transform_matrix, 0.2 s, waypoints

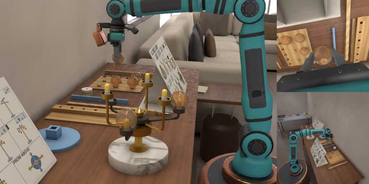R 692 160 198, 0 -1 -100, -33 94 -1, 57. Base. Camera -48 1437 537, 42 -85 -32, -89 -45 2
matrix: -0.944 -0.330 0.003 0.692 -0.330 0.944 -0.010 0.160 0.000 -0.010 -1.000 0.198; gripper: 0.057
base: 0.000 0.000 0.000

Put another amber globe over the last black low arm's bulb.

matrix: -0.944 -0.330 0.000 0.660 -0.330 0.944 -0.004 0.222 0.002 -0.004 -1.000 0.210; gripper: 0.053
